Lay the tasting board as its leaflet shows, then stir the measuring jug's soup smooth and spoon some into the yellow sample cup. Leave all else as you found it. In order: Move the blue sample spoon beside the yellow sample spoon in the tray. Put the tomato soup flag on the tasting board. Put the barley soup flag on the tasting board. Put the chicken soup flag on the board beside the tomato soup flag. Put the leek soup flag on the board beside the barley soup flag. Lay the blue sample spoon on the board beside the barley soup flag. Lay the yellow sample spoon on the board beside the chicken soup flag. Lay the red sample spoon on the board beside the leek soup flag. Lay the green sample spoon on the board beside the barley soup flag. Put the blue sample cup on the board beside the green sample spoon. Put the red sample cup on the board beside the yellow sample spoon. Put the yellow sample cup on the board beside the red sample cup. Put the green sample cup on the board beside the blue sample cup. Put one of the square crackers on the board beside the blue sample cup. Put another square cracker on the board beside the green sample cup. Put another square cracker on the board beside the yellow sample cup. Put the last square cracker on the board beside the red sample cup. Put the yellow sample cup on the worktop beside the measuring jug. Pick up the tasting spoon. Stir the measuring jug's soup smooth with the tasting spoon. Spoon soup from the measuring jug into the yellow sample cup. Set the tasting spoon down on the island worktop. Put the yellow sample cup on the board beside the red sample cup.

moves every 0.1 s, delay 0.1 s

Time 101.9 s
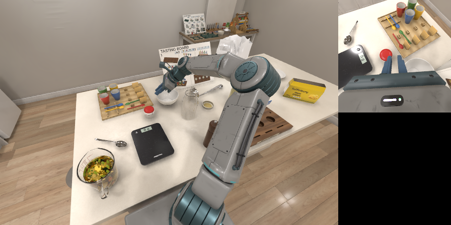C544 R477621418434574509501489599016e555551339 E476544

R443517505502488497500
R443517505502489497500
R443516505502489497500
R444517505502489497500
R444518505502489498500
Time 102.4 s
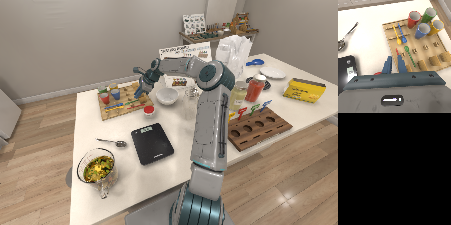C544 R445630421437578496478487597016e534562355 E476544

R444519505502490498500
R444520505503491498500
R448521505503492498500
R454520505502495499500
R463518504501498500500
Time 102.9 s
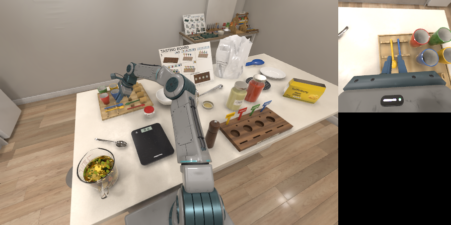C544 R415641423442581488460485590016e506579365 E476544

R473514502
R485509502
R495504501
hold
hold
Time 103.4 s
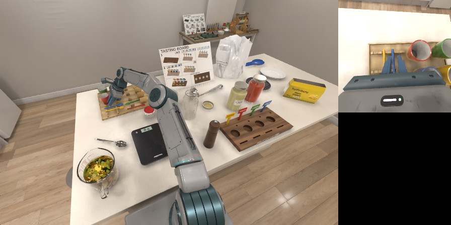C544 R403647424443581487458484589016e493589365 E476544

hold
R500503500
R499506500
R499510500
R500512499
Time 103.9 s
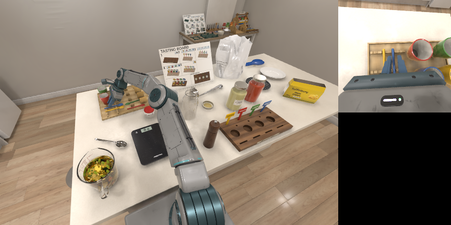C544 R403650424442581487458484589016e493590365 E476544

R500512499
R500509500
R500505500
R500502500500500499484
hold
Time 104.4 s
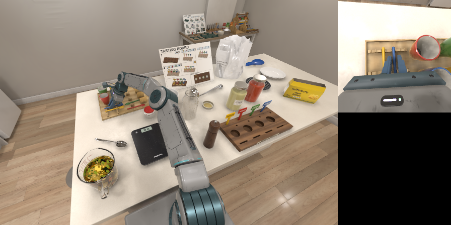C544 R403654424443581487458484590016e494592366 E476544

hold
hold
R500499500
R501494500
R502488500
R507481500
